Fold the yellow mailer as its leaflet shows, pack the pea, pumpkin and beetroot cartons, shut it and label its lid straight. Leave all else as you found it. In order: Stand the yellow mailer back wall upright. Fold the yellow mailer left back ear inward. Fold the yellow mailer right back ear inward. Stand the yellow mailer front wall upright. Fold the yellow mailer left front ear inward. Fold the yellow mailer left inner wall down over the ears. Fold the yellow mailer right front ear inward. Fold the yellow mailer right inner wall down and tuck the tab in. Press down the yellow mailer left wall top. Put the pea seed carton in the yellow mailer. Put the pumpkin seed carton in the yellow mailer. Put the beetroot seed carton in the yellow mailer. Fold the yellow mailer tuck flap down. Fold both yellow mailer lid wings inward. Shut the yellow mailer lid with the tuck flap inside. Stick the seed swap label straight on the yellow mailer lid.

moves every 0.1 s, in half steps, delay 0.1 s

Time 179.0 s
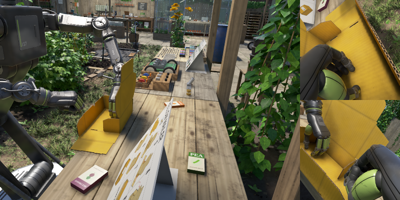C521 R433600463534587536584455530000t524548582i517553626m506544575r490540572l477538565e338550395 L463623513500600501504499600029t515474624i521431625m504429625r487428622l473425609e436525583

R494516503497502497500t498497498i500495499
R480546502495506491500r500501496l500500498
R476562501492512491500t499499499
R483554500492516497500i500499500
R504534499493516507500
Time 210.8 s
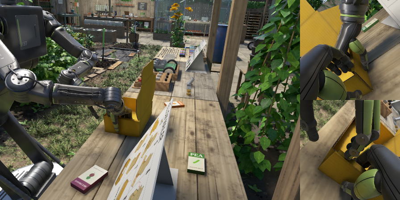C521 R473621470501600508516492598004t516534625i525553626m505553624r487551622l472551610e401563431 L457608476540591489412542523046t515484624i521421625m504424625r487423622l473421609e420568563

Li500507500
Ri494484493 Li500507500
Rl501498499 Li500508500
hold
hold
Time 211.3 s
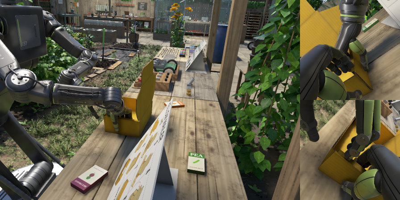C521 R473621470501600508515492598004t515535624i520553626m505553624r487552622l472551609e401563431 L457608476540591489412542523046t515484624i521421625m504424625r487423622l473421609e420568563

Li500509499
hold
Li500510499
Li500510500
Rm500496498r502493497
Li500510500
hold
Rt502524491i500486495m500497499r501494497l502498499 Li500511499
Rt502518494i500489496m500498500
Rt501515495i500491497m500499500r501495497
Rt501513496i500492497l501499500
